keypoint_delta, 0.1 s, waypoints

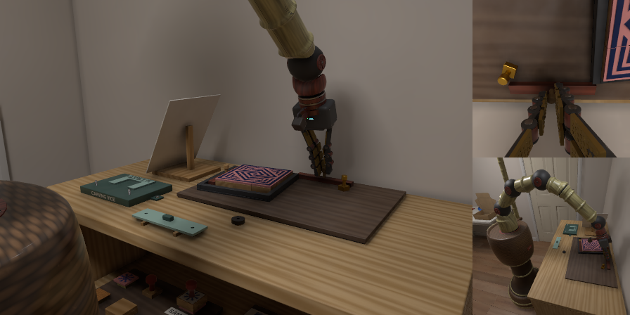R 221 263 961, 23 94 26, -82 5 57, 12. Base. Camera 319, 0 24 97, 100 1 0

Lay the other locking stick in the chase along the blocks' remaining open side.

R499476500496501503504500498 B501500500
